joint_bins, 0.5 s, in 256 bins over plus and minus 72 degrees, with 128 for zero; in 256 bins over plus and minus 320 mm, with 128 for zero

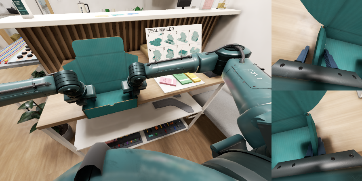R joints 90 39 -100 114 60 -76 81, 489 -128 840, 43 -1 -90, -1 -100 0, 9. L joints 90 34 -98 111 61 -77 81, 496 101 849, 44 -1 -90, -1 -100 0, 50. Torso joints 305. Base. Head -18 44. Camera 107 -25 1237, 68 -22 -69, -31 -95 0

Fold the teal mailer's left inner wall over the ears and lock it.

128 128 128 128 128 128 128 0 128 128 128 127 128 128 127 0 128 128 128 128 128 128
